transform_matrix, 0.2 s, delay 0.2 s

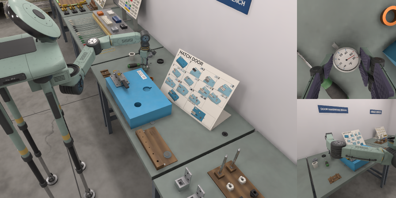R 805 190 55, 0 0 -100, -72 -70 0, 48. Base. Camera 149 -1147 1042, 34 66 -67, 89 -46 0
matrix: 0.697 -0.717 -0.001 0.805 -0.717 -0.697 0.000 0.190 -0.001 0.001 -1.000 0.055; gripper: 0.048
base: 0.000 0.000 0.000

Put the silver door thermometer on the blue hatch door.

matrix: 0.697 -0.717 -0.002 0.805 -0.717 -0.697 0.001 0.190 -0.002 0.001 -1.000 0.064; gripper: 0.038
